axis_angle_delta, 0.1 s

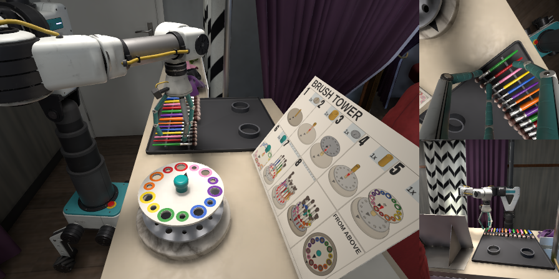R 506 -170 64, 0 0 -100, -47 88 0, 65, tips 0 -25 201, 61 35 199, -19 11 200. Base. Camera 636 -796 466, -5 83 -56, 100 6 0

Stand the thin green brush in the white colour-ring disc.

position: 0.0 0.0 0.0; rotation: 0.47 -0.16 -0.86 0.1; gripper: 5.8; thumb: 0.0 1.2 -0.1; index: 0.7 0.4 0.1; middle: 0.6 -0.3 0.0
base: 0.0 0.0 0.0
